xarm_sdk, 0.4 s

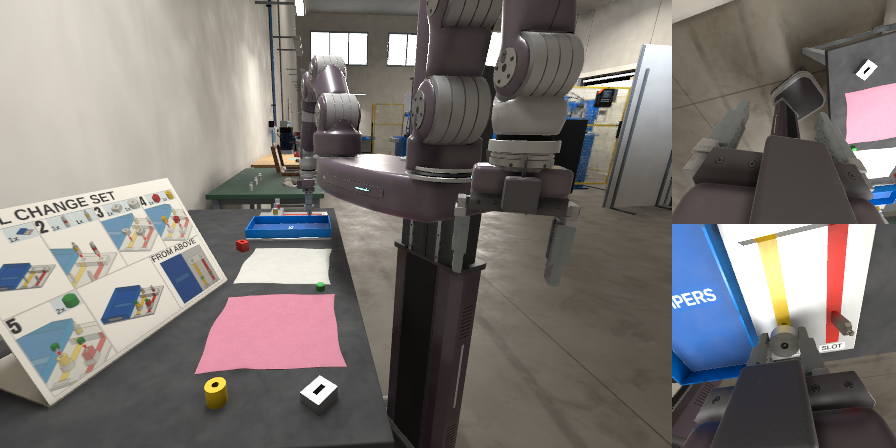R -44 -610 909, 0 -1 -100, -42 -91 1, 39. L 140 373 1070, 1 1 -100, 64 -77 0, 94. Base. Camera 501 594 1236, -47 -83 -29, -87 49 1
right.set_servo_cartesian([-44.4, -610.1, 908.6, 179.6, -0.2, -25.0])
right.set_gripper_position(355)
left.set_servo_cartesian([140.0, 372.5, 1069.9, -179.8, -0.6, 39.8])
left.set_gripper_position(850)
base.move(0.0, 0.0, 0.0)

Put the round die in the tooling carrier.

right.set_servo_cartesian([-44.2, -610.3, 875.4, 179.5, -0.2, -25.1])
right.set_gripper_position(263)
left.set_servo_cartesian([140.0, 372.0, 1070.0, -179.9, -0.6, 39.8])
base.move(-0.1, 0.1, 0.0)
